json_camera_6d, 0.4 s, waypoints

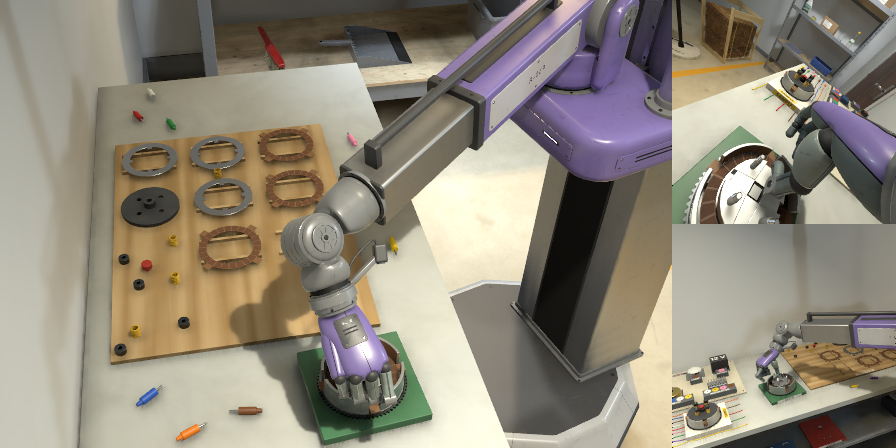R 53 229 1119, 15 75 64, 37 56 -74, 21, tips 17 18 106, 17 71 105, 6 36 86, -8 31 78, -18 32 70. Base. Camera 1847, 0 -74 -67
{"arm": {"position": [0.053, 0.229, 1.119], "rotation": [0.915, -0.349, 0.200, 0.375, 0.557, -0.741], "gripper": 0.021, "thumb": [0.017, 0.018, 0.106], "index": [0.017, 0.071, 0.105], "middle": [0.006, 0.036, 0.086], "ring": [-0.008, 0.031, 0.078], "little": [-0.018, 0.032, 0.070]}, "base": [0.000, 0.000, 0.000]}

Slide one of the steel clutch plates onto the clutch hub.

{"arm": {"position": [0.018, 0.142, 1.115], "rotation": [0.965, -0.252, 0.078, 0.217, 0.594, -0.774], "gripper": 0.017, "thumb": [0.017, 0.023, 0.104], "index": [0.017, 0.071, 0.105], "middle": [0.006, 0.036, 0.087], "ring": [-0.008, 0.031, 0.078], "little": [-0.017, 0.033, 0.071]}, "base": [0.000, 0.000, 0.000]}
